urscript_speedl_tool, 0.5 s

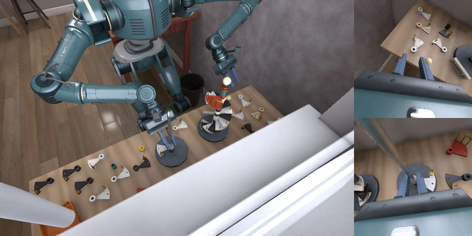R -29 611 301, 40 70 -59, -84 1 -55, 18. L 267 611 624, 52 69 -50, -69 -1 -72, 33. Base. Camera 677, -1 82 57, 100 1 0

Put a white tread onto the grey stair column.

speedl(in_tool([-0.029, 0.000, 0.030, 0.00, 0.00, 0.00]), a=5) # right
rq_move(255) # right
speedl(in_tool([0.000, 0.000, 0.000, 0.00, 0.00, 0.00]), a=5) # left
rq_move(180) # left
set_base([0.000, 0.000, 0.000])
